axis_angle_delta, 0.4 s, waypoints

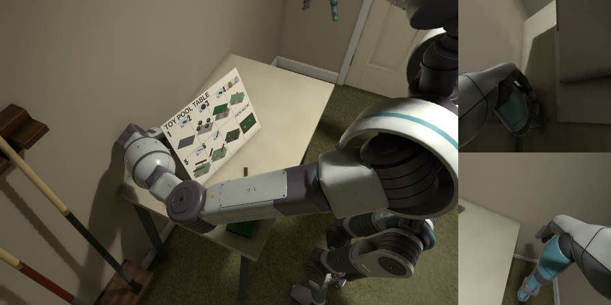R 604 -573 1112, 0 0 -100, 100 0 0, 119, tips 21 -14 152, 30 130 154, 6 130 155. L 823 226 747, 1 0 -100, -44 90 0, 0, tips 24 -41 133, 28 -70 135, 9 -54 82. Camera 47 690 1866, 39 -46 -80, -77 -64 0

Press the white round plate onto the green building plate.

right position: 0.0 0.0 0.0; thumb: 0.0 0.0 0.0; index: 0.0 0.0 0.0
left position: -1.2 2.4 1.6; rotation: -0.57 0.64 0.51 0.1; gripper: 0.0; thumb: 0.1 -0.8 -0.4; index: 0.1 0.8 -0.4; middle: 0.0 -0.1 -0.3
